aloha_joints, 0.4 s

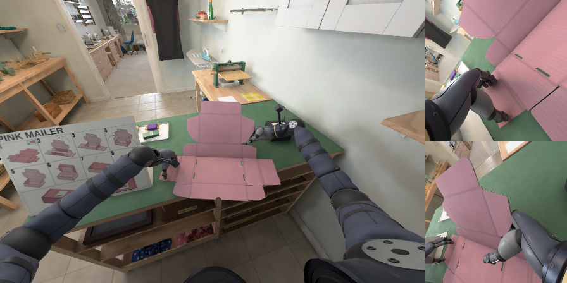R joints 31 45 -12 79 90 -69 41, 601 -297 91, -5 91 -40, 91 -13 -40, 86, tips 14 -4 124, 21 97 125, 4 97 125, -13 98 122, -28 97 106. L joints 52 30 -61 100 37 -71 32, 571 71 16, 3 4 -100, -89 45 -1, 80, tips 13 3 124, 20 -93 125, 4 -91 125, -13 -94 122, -27 -95 107. Torso joints 679. Base. Head -14 42. Camera 127 -21 547, 72 -18 -67, -24 -97 0
[0.911, 0.531, -1.071, 1.753, 0.651, -1.236, 0.567, 0.84, 0.013, 0.003, 0.124, 0.020, -0.093, 0.125, 0.004, -0.091, 0.125, -0.013, -0.094, 0.122, -0.027, -0.095, 0.107, 0.538, 0.781, -0.213, 1.371, 1.573, -1.205, 0.711, 0.89, 0.014, -0.004, 0.124, 0.021, 0.097, 0.125, 0.004, 0.097, 0.125, -0.013, 0.098, 0.122, -0.028, 0.097, 0.106, 0.679, 0.000, 0.000, 0.000, -0.243, 0.733]

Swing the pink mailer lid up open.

[0.882, 0.534, -1.086, 1.730, 0.632, -1.198, 0.561, 0.68, 0.015, -0.007, 0.126, 0.021, -0.089, 0.126, 0.004, -0.090, 0.125, -0.013, -0.093, 0.122, -0.027, -0.095, 0.106, 0.424, 0.844, -0.163, 1.591, 1.559, -1.159, 0.774, 0.89, 0.015, -0.004, 0.124, 0.021, 0.097, 0.125, 0.004, 0.097, 0.125, -0.013, 0.098, 0.122, -0.028, 0.098, 0.106, 0.677, 0.000, 0.000, 0.000, -0.245, 0.732]
